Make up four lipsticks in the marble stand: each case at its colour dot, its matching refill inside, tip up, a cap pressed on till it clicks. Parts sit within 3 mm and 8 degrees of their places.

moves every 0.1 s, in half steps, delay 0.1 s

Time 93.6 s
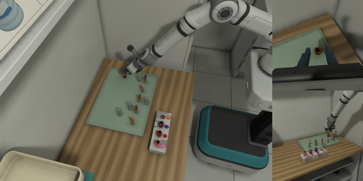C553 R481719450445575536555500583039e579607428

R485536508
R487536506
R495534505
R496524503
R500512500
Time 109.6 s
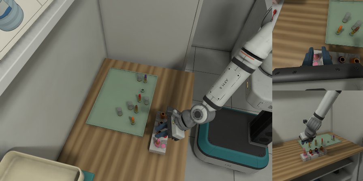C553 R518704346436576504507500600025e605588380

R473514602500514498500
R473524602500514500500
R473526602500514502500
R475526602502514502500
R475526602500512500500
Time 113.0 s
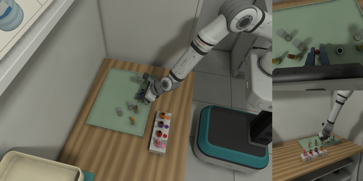C553 R500726407440577522534500594013e584601406

R502452498
R509422491
R519410477500498500500
R536420451500490500500
R553448425500484500500
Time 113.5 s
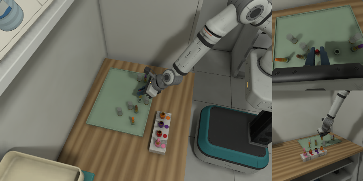C553 R502712405439577521533500594013e590591406

R563478409500480500500
R566496405500480500500
R568504404500482500500
R566504405500482500500
R561504413500484498500
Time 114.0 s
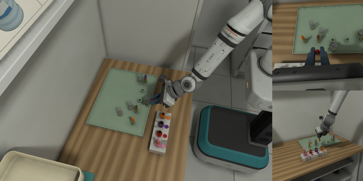C553 R517706383437576511518500598013e601582396

R553504427500486498500
R539502446500488500500
R525502462500492500500
R512502482
hold
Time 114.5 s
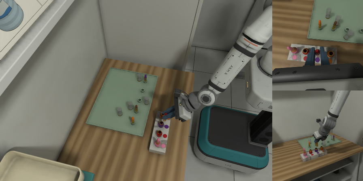C553 R529707366436577505507500600013e607581388

R500500500
hold
hold
R495498491
R489500479
R482502468500498502500
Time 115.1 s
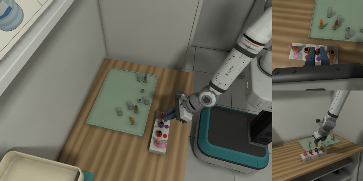C553 R529707364436577504506500600013e607581387

R477502465
R475504465498500502500
R479504466
R485506476500500502500
R490506483
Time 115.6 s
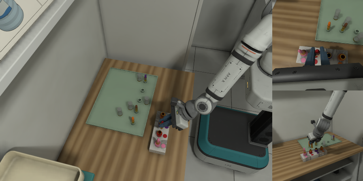C553 R524708356435576504506500600013e605585383

R495512493
R500518498
R500522500
R500522500
R500514500
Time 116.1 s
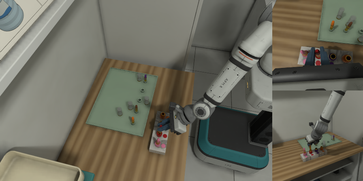C553 R522711354435576504506500600013e604589381

hold
hold
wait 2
R500512500
R500522500
R500528500
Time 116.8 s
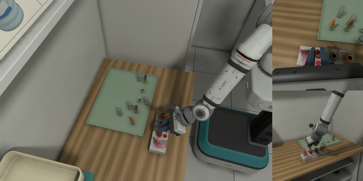C553 R522714354435576504506500600013e602591380

R500522500
R500516500
R500510500
hold
hold
